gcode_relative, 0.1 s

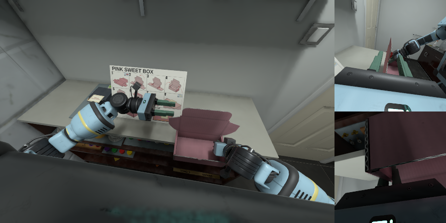R 411 -201 897, 67 0 -74, 0 100 -1, 9. L 432 42 1077, 0 -100 1, -100 0 0, 40. Base. Head 9 49. Camera 119 11 1418, 65 10 -75, 15 -99 0

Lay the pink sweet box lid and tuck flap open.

T1 G91 G1 X0.0 Y0.0 Z0.0 A0.0 B0.0 C0.0 S6.6
M100 (base) 4.1 17.4 0.0
